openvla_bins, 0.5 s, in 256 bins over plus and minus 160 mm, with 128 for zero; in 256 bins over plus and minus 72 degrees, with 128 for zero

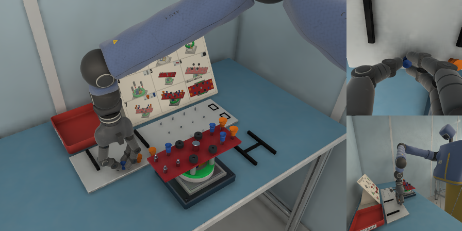R -162 147 961, 5 77 64, 83 -38 40, 4, tips 0 -13 176, 15 14 178, -15 14 178. Base. Camera 755, 0 -78 -63

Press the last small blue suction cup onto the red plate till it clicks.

138 104 102 128 130 130 0 128 128 128 128 128 128 128 127 128 128 128 128
